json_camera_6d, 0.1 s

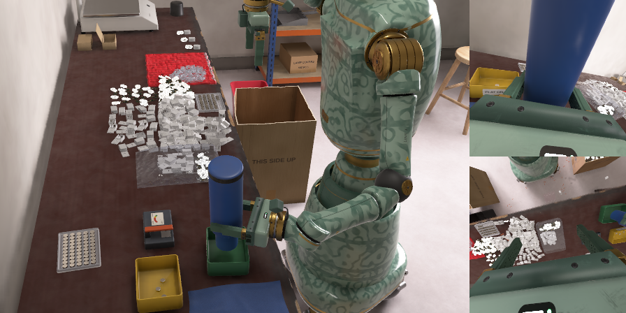R 52 -283 1429, -3 84 55, 18 55 -82, 110. L -33 136 1227, -97 -16 19, 24 -63 74, 72. Camera 931, 3 -84 -55
{"right": {"position": [0.052, -0.283, 1.429], "rotation": [0.984, -0.073, 0.163, 0.176, 0.545, -0.820], "gripper": 0.110}, "left": {"position": [-0.033, 0.136, 1.227], "rotation": [-0.001, -0.762, -0.647, 0.243, -0.628, 0.739], "gripper": 0.072}}

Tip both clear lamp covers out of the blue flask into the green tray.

{"right": {"position": [0.052, -0.284, 1.430], "rotation": [0.984, -0.073, 0.163, 0.176, 0.545, -0.820], "gripper": 0.110}, "left": {"position": [-0.034, 0.138, 1.221], "rotation": [-0.016, -0.728, -0.686, 0.242, -0.668, 0.703], "gripper": 0.061}}
